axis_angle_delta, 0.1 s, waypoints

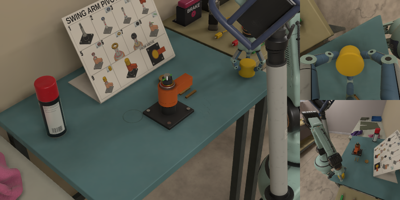R 301 -198 40, -1 -1 -100, -55 84 0, 58, tips 0 -37 141, 32 18 140, -32 19 140. Base. Camera -506 1112 1104, 56 -53 -63, -72 -70 -5

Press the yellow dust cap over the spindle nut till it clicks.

position: 0.0 1.4 2.5; gripper: 4.3; thumb: 0.0 1.6 -0.6; index: -2.0 -1.1 -0.8; middle: 2.1 -1.2 -0.9
base: 0.0 0.0 0.0
